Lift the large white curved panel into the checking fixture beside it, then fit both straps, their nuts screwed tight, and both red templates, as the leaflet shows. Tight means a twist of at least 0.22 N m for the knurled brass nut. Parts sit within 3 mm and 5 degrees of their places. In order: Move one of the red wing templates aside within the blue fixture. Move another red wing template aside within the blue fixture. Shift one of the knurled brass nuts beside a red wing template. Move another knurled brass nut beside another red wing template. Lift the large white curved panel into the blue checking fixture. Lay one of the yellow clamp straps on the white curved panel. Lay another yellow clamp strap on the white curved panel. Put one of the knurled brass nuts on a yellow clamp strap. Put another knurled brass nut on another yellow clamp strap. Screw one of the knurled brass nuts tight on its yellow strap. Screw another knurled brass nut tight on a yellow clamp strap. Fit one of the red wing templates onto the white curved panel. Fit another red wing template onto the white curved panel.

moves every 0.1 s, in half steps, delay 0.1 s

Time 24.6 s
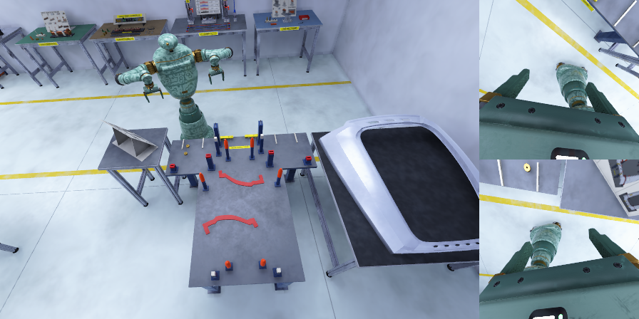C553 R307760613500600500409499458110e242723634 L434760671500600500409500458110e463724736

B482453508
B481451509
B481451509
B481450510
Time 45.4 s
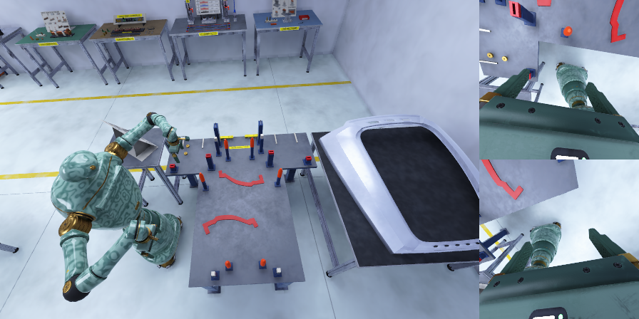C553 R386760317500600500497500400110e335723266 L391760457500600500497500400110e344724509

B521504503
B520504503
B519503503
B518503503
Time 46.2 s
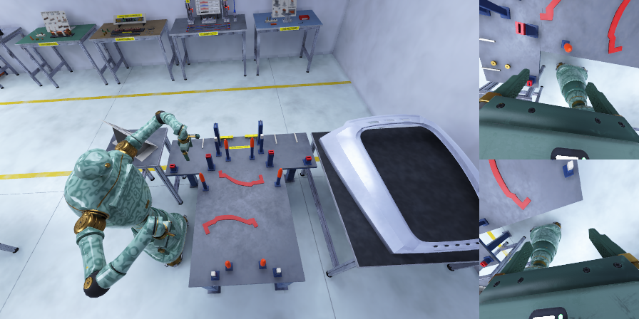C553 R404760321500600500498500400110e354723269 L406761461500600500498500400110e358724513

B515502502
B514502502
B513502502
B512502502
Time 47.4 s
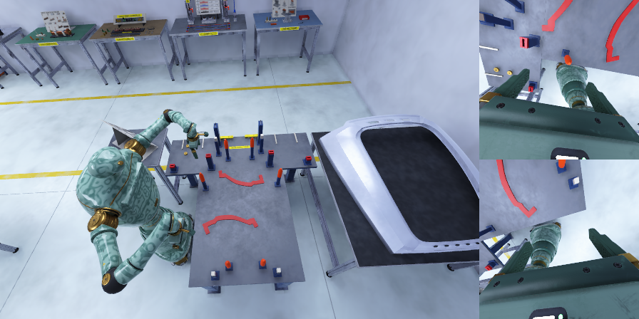C553 R419760324500600500500500400110e371723272 L419760464500600500500500400110e371724516

B504501501
B503500501
hold
B501500500
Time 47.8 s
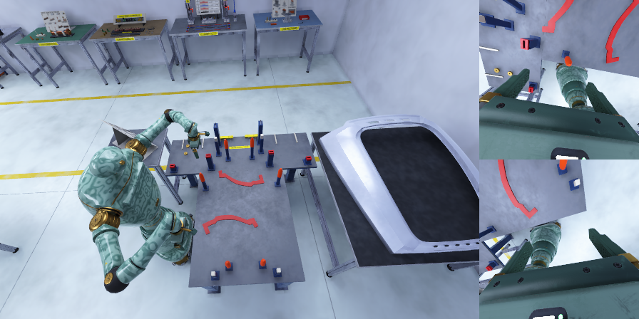C553 R420760325500600499500499400110e372723273 L420761465500600500500500400110e372724516

hold
hold
hold
hold
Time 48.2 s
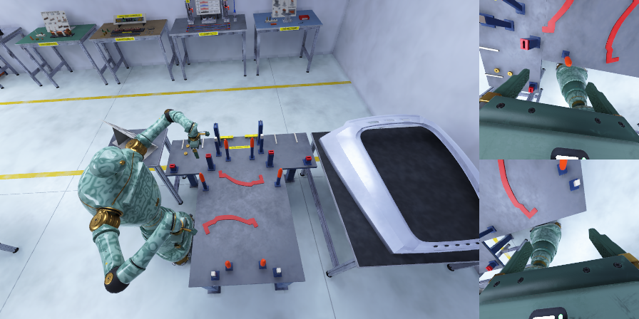C553 R420760325500600500500500400110e373723273 L420760465500600500500500400110e372724516

hold
B502501500
B506502501
B510503502
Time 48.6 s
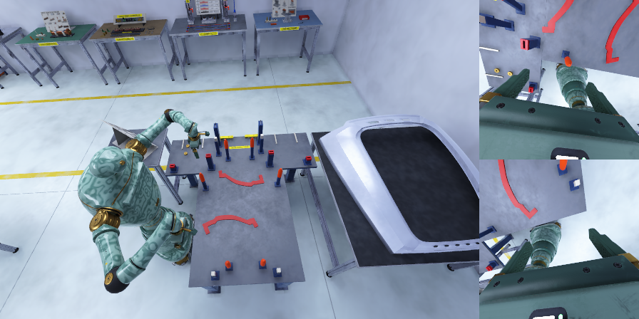C553 R421760325500600500500500400110e373723273 L421760465500600500500500400110e372724516

B513504502
B516506502
B519507503
B521508503
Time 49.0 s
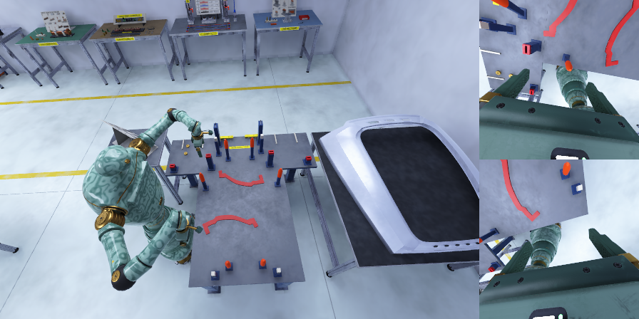C553 R427760328500600500501500400110e379723275 L426760468500600500501500400110e377724518

B523509503
B525509504
B527510504
B528510504
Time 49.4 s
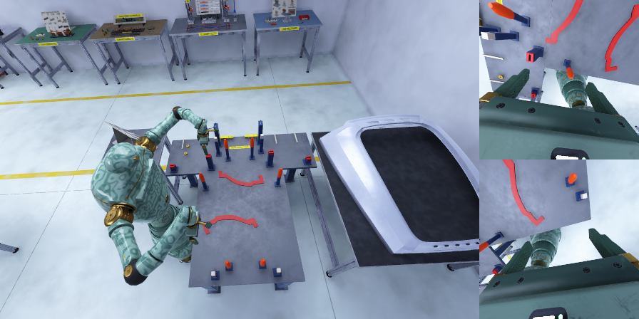C553 R438760333500600500502500400110e389723279 L435760473500600500502500400110e385724523

B528510504
B528510505
B527510504
B526510504
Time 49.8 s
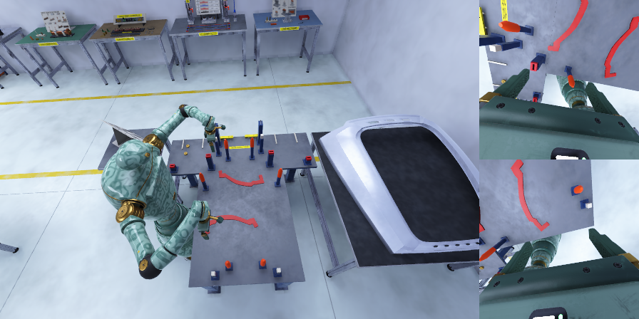C553 R450760339500600500503500400110e402723284 L446760479500600500503500400110e395724528

B524509503
B522508503
B520507503
B517506503
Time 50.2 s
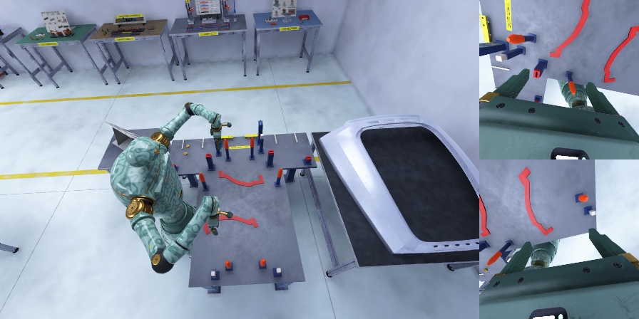C553 R461760344500600500504500400110e414723289 L455761484500600500504500400110e404724532

B514505502
B510503501
B506502501
hold
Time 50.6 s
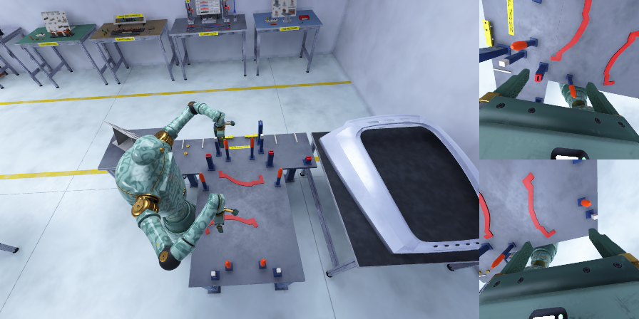C553 R467760346500600499504499400110e421723292 L460761486500600500504500400110e409724535

hold
hold
hold
hold
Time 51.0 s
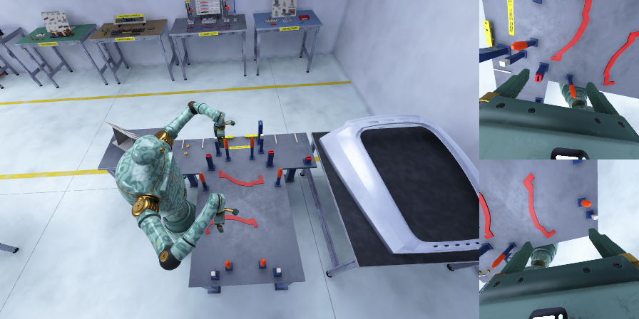C553 R467760346500600500505500400110e421723292 L460760486500600500504500400110e410724535

L516540488500506500500
L529580477500510500500
L538600471500512500500
L539600472500514500487
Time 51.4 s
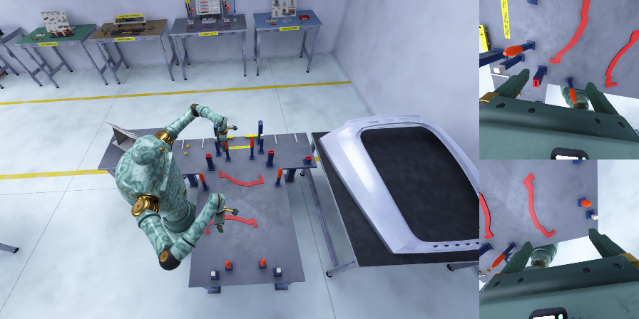C553 R467760346500600500505500400110e421723292 L464771483500600500500500400110e413729534

L538598471501514498500
L538598471499512497481
L538600471499512497500
L538600471500514500488
